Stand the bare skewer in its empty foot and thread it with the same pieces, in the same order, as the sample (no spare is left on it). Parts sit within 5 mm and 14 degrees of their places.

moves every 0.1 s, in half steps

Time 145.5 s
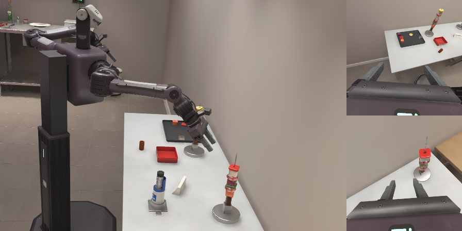C522 R559670605566575498474520405048e439610600 L415645828573567485479500402110e299612800

R459494608524486503500
R461496608522488503500e482516497
R463498608520488503500e488520497
R465502606518488503500e492516498
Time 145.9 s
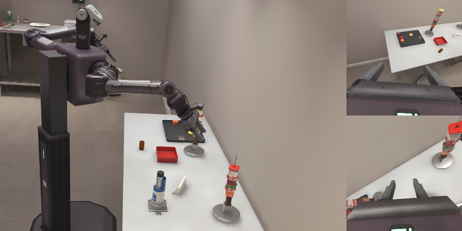C522 R551669629564576516482534408048e434613599 L415645828573567485479500402110e299612800

R465504606518488503500e494512498
R467504606516488501500e500514498
R467506606514488501500e506514498
R469508607512490499500e512512499
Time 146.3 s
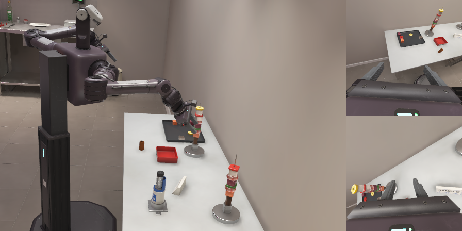C522 R544670650561574528489544411048e434615599 L415645828573567485479500402110e299612800

R469510605508490498500e520510499
R471512603506490498500e534510502
R473514603506490498500e542510502
R475516603504492496500e556508507
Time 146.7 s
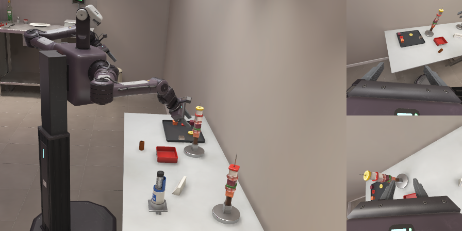C522 R537673676559571538497550413048e441618599 L415645828573567485479500402110e299612800

R475520603500492496500e570504511
R475522601498492496500e581504518
R477524599496492494500e595510525
R479528599494494494500
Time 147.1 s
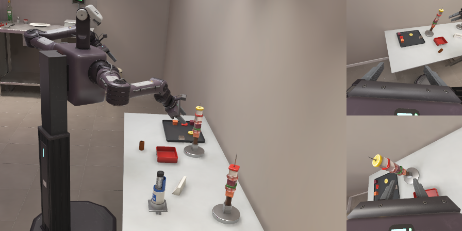C522 R533678699559569541503548413048e459619603 L415645828573567485480500402110e299612800

R481532597490494494500
R483534595488494493500
R487538593484496493500
R487544591480496493500
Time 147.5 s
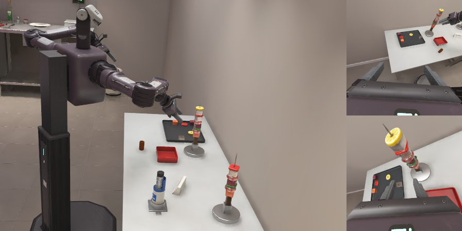C522 R529686720561570536509540409048e485624619 L415645828573567485480500402110e299612799

R491546592478496491500
R494552588474496491500e588532657
R496558582470498491500e568536670
R500562578468498490500e544536668
